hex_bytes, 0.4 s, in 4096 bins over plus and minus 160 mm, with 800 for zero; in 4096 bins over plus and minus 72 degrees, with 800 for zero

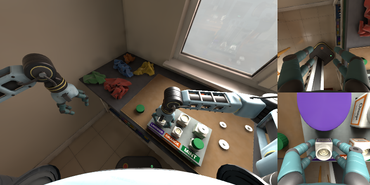R 133 515 210, 0 100 0, 78 0 -62, 40, tips 19 -27 130, 19 28 131, -19 28 131, -19 -28 131. L -296 391 235, 0 100 0, 73 -1 68, 51, tips 19 34 131, 19 -34 131, -19 -34 131, -19 34 131. Base. Head 0 51. Camera 584, 0 78 63, 100 0 0

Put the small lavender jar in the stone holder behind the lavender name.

7FE7FE6B880380580084C80078380780088080980088780980077680880080080080080080089F800800800800800800800800800800800800800800800800800
